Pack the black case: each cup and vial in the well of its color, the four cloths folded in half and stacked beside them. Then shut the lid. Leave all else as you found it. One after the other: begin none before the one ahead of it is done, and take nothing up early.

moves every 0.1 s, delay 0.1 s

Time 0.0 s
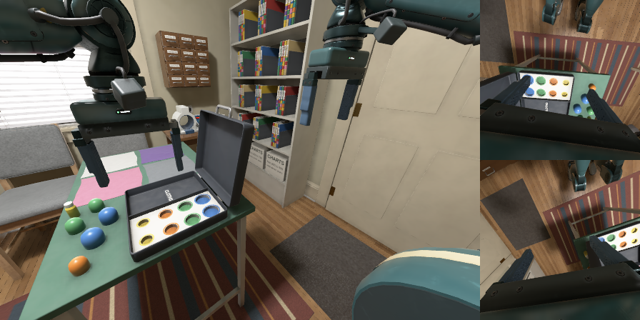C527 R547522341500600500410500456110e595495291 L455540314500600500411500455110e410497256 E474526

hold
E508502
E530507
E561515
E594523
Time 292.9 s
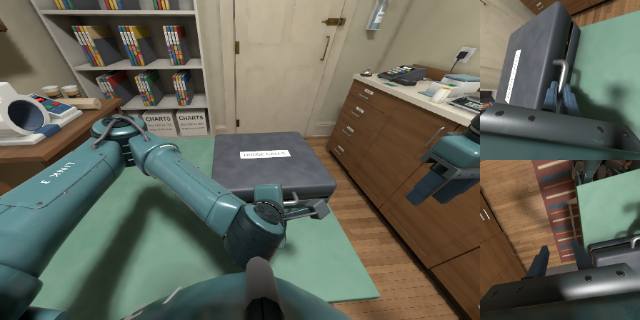C541 R587566297500600500400500493044e632535241 L522588312536564568506571430011e442545318 E506540

hold
L500506500
hold
L500506500
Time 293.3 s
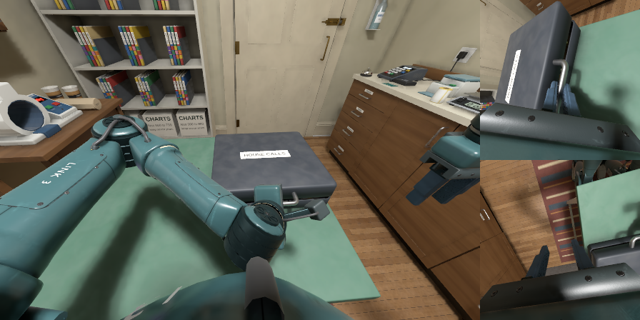C541 R587566297500600500400500493044e632535241 L522589312536564568505572430011e442545318 E506540

L500506500
L500506500
L500506500
L500506500
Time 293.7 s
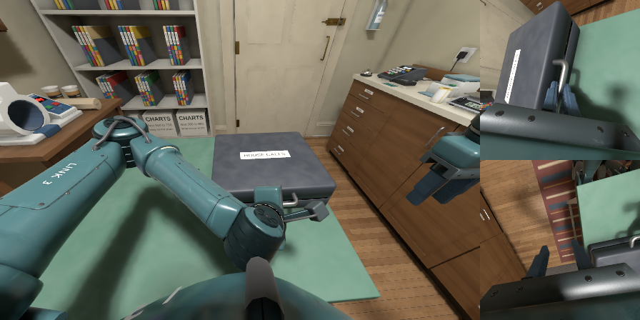C541 R587566297500600500400500493044e632535241 L522589312536564568505572430011e442546318 E506540

L500506500
L500506501
L500506501
L500506501
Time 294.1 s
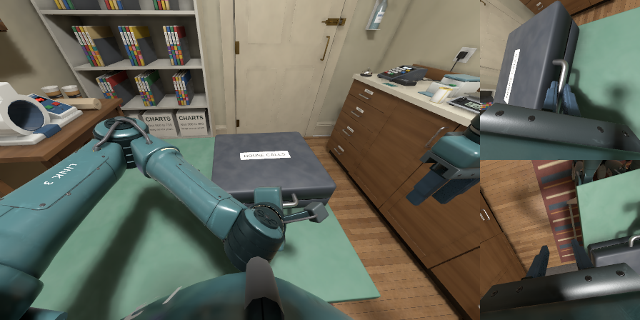C541 R587566297500600500400500493044e632535241 L522590312536564568505571430011e442546318 E506540

hold
L500506501
hold
hold
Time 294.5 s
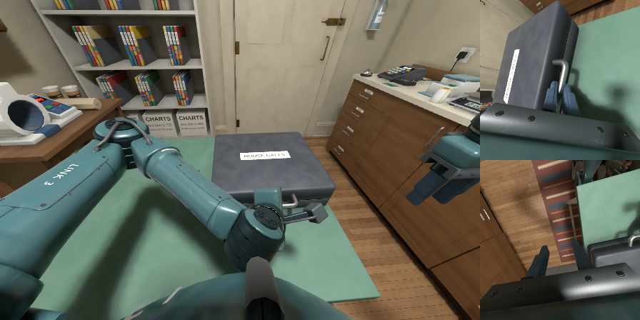C541 R587566297500600500400500493044e632535241 L522591312536564568505571430011e442547318 E506540

L500505501
hold
L500505501
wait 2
L500503501
L500502501499500501510
hold
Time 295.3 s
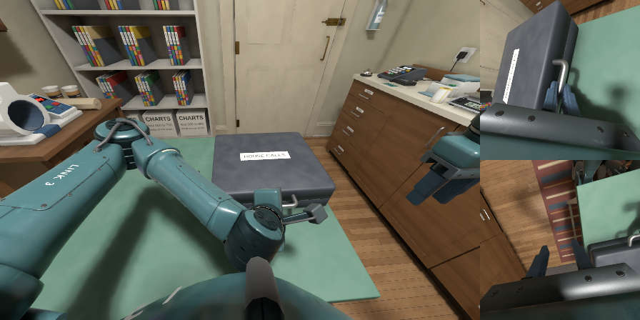C541 R587566297500600500400500493044e632535241 L522591312536564568505571430012e442547318 E506540

hold
L500500500499500500500
L500499499
L498495495
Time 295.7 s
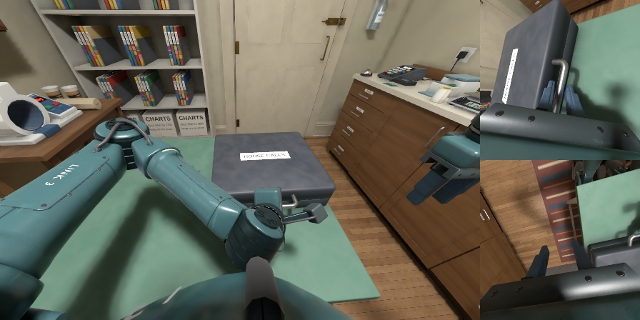C541 R587566297500600500400500493044e632535241 L522591312536565567505571429021e442547317 E506540

L495490490
L490485486499500500500e499487501
Re500500500 L487481486498500501540e498475500
L483479493496499502540e488472500
